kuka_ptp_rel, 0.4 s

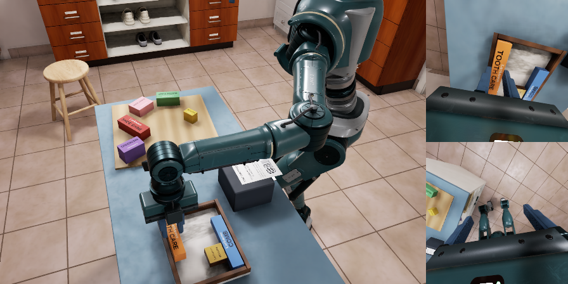R joints 122 31 -93 99 -61 99 -110, 404 -102 1165, 0 0 -100, 0 -100 0, 110. L joints 105 112 -103 67 -96 89 -85, 159 747 923, 0 0 -100, -66 -75 0, 25. Torso joints 394. Base. Camera -123 1100 1560, 35 -67 -65, -88 -47 1

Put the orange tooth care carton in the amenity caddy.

L: PTP_REL {A1 -0.06, A2 -0.15, A3 -3.05, A4 -0.38, A5 1.27, A6 -2.84, A7 0.01}
L: GRIP(19.7)
